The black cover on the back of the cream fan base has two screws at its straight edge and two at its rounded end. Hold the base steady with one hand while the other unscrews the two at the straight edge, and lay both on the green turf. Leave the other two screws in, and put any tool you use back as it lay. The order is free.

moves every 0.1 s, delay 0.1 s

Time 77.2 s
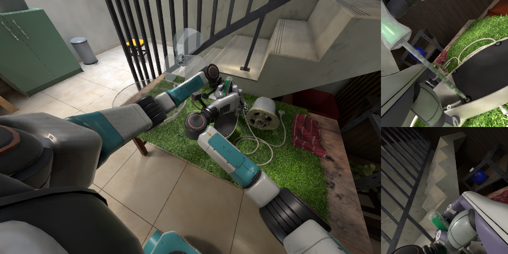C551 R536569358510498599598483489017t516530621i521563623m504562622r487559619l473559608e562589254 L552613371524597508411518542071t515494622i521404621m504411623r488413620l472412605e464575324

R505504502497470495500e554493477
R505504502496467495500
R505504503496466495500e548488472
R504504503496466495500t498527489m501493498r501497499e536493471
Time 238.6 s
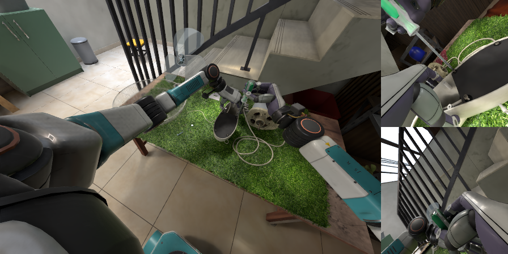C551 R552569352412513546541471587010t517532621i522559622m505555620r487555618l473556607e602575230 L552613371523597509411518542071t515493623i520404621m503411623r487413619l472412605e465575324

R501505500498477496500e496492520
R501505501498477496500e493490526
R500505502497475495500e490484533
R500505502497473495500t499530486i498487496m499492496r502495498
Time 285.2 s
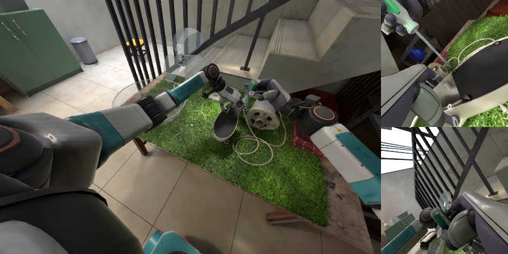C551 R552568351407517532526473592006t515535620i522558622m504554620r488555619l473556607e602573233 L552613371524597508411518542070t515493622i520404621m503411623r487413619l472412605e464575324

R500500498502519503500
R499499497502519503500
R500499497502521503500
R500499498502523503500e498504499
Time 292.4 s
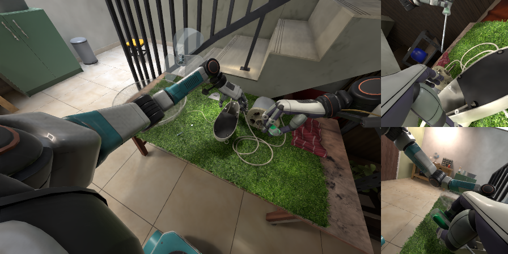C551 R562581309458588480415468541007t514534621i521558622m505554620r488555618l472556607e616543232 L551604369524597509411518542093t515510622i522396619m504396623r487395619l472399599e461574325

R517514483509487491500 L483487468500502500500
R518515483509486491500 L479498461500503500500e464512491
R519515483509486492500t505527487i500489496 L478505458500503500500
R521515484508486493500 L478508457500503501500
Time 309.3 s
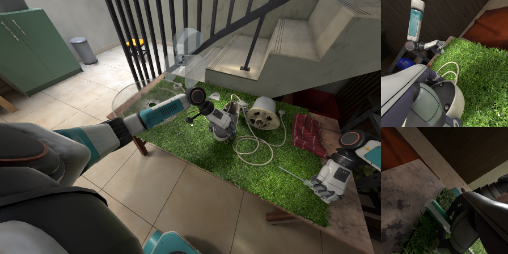C551 R622636283489599505450499413011t518527605i518569606m506537587r491532578l482532570e609556238 L535619339523597507414517549081t515499622i522404621m504402623r488394619l472407602e435586312

Rt500502499i500501500
Rt499499500i500499500
Rt500501499i501496498m500499498r500499498l501500499
Rt500503498i501493497m500498496r500499496l501500497
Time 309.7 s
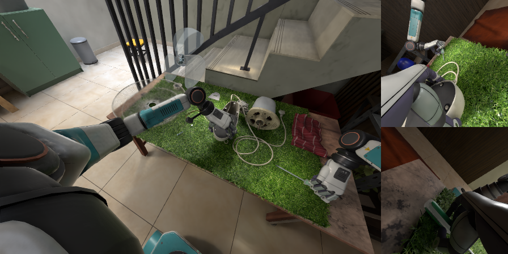C551 R622636283489599505450499413009t518528604i518567605m506537587r491532578l482532570e609556238 L535619339523597507414517549081t515499622i521404621m504402623r488394619l472407602e435586312

Rt500505498i501493497m500498496l502499496
R498499498t500505498m500498496r500499496l502499496
R497498496t500507498i501494498m501498496r500499496l502500496
R495497492m501498496r500499496l501499496
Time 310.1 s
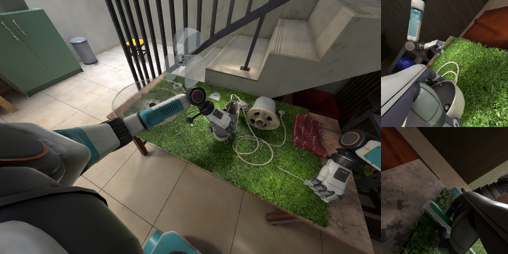C551 R622636282489599505450499413006t517528604i518564604m506534583r492531575l483531566e609556237 L535619339523597507414517549081t515499622i521404621m504402623r488394619l472407602e435586312

R492498489i501493497m500499496r500499496l501499496
R491499487t501506497m500499496r500499496l501499496
R492500487m500499496r500499496
R493500489m500499496r500499496
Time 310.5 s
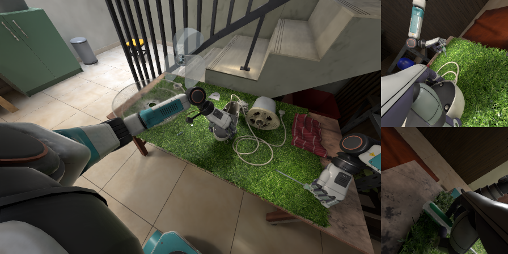C551 R618635277489599505450499413004t518529604i518564605m507532577r492529570l484530560e613555229 L535619339523597507414517549081t515499622i521404621m504402623r488394619l472407602e435586312

R495501492m500499496r500499496l500501499
R497501496
Rm500500497r500500496l500501499
hold
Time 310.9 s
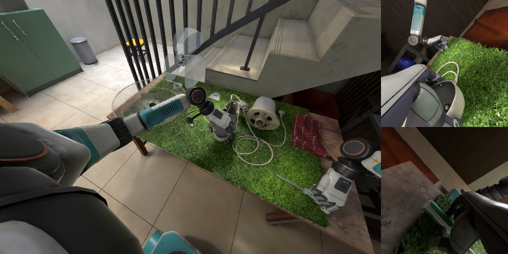C551 R617636275489599505450499413003t518530604i518564605m507531573r492528567l483530558e614555226 L535619339523597507414517549081t515499622i521404621m504402623r488394619l472407602e435586312

hold
Rt500504498i501495498r500500499
Rt500501500i500499500r500500501
Rt500499500i500501500m500500501
hold
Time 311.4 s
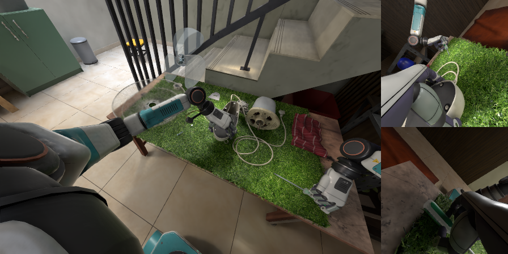C551 R617636275489599505450499413004t518530604i518565605m507532571r492528565l483531557e614555226 L535619339523597507414517549081t515499622i521404621m504402623r488394619l472407602e435586312

Rt500498500
Ri500501500
Rt499496500i499504500
Rt499493501i499507500m500501506r500500503l500500505
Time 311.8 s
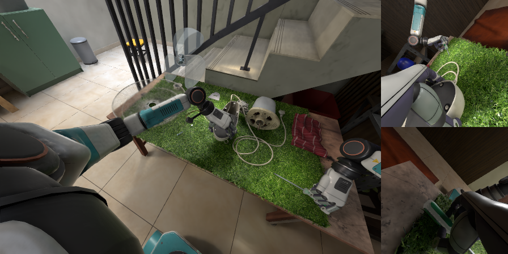C551 R616636275489599505450499413007t518527604i518567605m507532572r492528566l483531557e614555226 L535619339523597507414517549081t515499622i521404621m504402623r488394619l472407602e435586312

Rt499496500i499505500m500502509
Rm500502509r499502506l499501509
R500498500m499503508r499502506
R500494500m499503506r499502506
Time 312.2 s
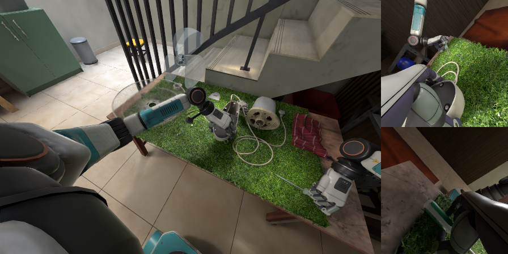C551 R616636275489599505450499413016t517522605i517572605m507533581r492529572l482531564e614555226 L535619339523597507414517549081t515499622i521404621m504402623r488394619l472407602e435586312

R500489500m500501503
R500483500m500501502r500501503l500501502
R499479502500501500500l500501502
R495475507500504500500l500501503
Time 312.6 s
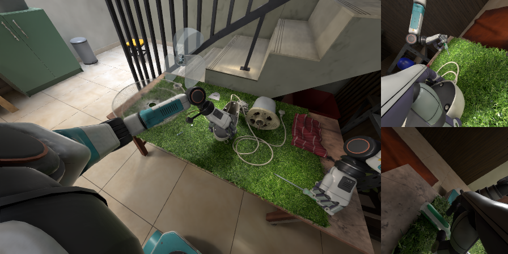C551 R616630275489599505450499413017t517523604i517573605m506535586r491531577l482532568e616552224 L535619339523597507414517549081t515499622i521404621m504402623r488394619l472407602e435586312

R491474512500509500500m500501501
R486476519501513500500
R482480523501516500500t500503500i500498500
R481483525501518500500t501505500i501495500
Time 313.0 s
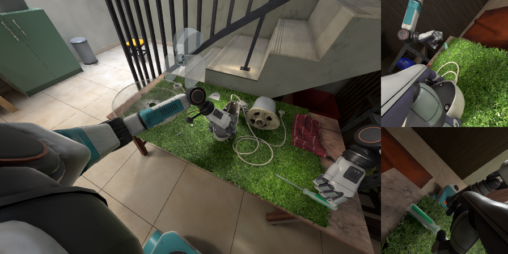C551 R613621280490599507440500420017t517523604i517573605m506536586r491531578l482533570e617550225 L535619339523597507414517549081t515499622i521404621m504402623r488394619l472407602e435586312

R481484526501519500500
R481485526501518500500i500495500
R481485526501518500500t500502500i500495500
R481484525501518500500t500502499
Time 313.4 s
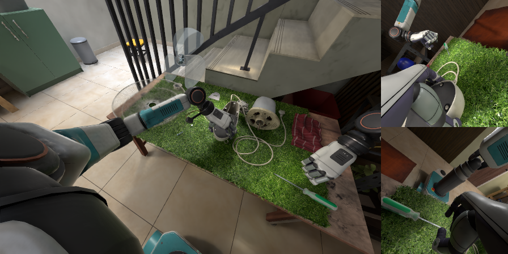C551 R603613293493599511419501442009t518527604i518567605m506536587r491531578l482533570e616549228 L535619339523597507414517549081t515499622i521404621m504402623r488394619l472407602e435586312

R481484526501518500500t500503499
R480485527501518500500t500503500e498494508
R478486529501518499500t500501499i501496498r500500499
R474488533501518499500t500498500i500499499
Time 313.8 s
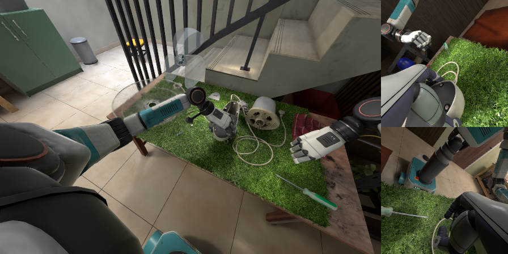C551 R595607304497599514406502467004t518531604i518564605m506536587r491531578l482533570e615547232 L535620339523597507414517549081t515499622i521404621m504402623r488394619l472407602e435586312

R471491538502517500500t500501500
R469494541502516500500
R468496541501515500500
R467497542501514500500
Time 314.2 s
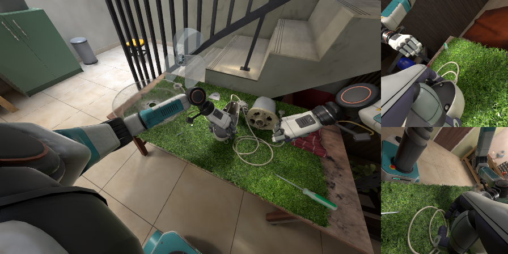C551 R582603321502599515400503491003t518532604i518563604m506537587r491531578l482533570e609547242 L536620339523597507414517549081t515499622i521404621m504402623r488394619l472407602e435586312

R467497542501513500500
R467497542501514500500
R467497541501514499500 Li501505501m499507501
R468498540502513499500
